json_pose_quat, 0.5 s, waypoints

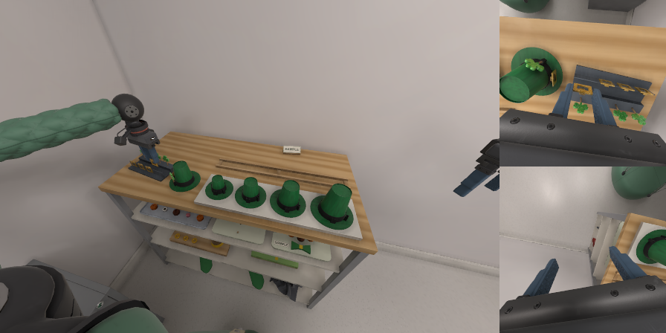R 551 -453 217, 0 0 -100, -42 91 0, 89. L 571 544 108, 0 0 -100, 17 99 0, 33. Base. Head 14 39. Camera 140 22 518, 75 19 -64, 25 -97 0
{"right": {"position": [0.551, -0.453, 0.217], "rotation": [0.001, 0.216, -0.976, 0.000], "gripper": 0.089}, "left": {"position": [0.571, 0.544, 0.108], "rotation": [0.000, 0.086, 0.996, 0.000], "gripper": 0.033}, "base": [0.000, 0.000, 0.000], "head": [0.249, 0.687]}

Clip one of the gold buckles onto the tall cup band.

{"right": {"position": [0.551, -0.453, 0.216], "rotation": [0.001, 0.216, -0.976, -0.001]}, "left": {"position": [0.560, 0.435, 0.160], "rotation": [-0.003, 0.073, 0.997, 0.000], "gripper": 0.030}, "head": [0.251, 0.688]}
